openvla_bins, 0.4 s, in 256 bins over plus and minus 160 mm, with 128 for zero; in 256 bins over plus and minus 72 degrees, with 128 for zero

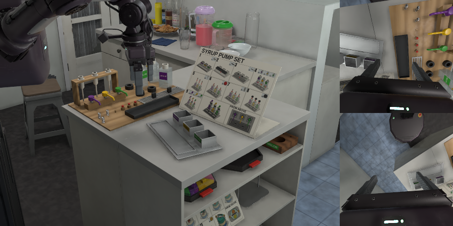R -100 -89 1198, 1 90 43, -21 -42 88, 110. L -107 -164 1706, 1 90 43, -50 -37 79, 90. Base. Camera 783, -1 -90 -43

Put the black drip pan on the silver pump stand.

128 128 128 128 128 128 255 132 170 180 127 114 121 209 128 128 128
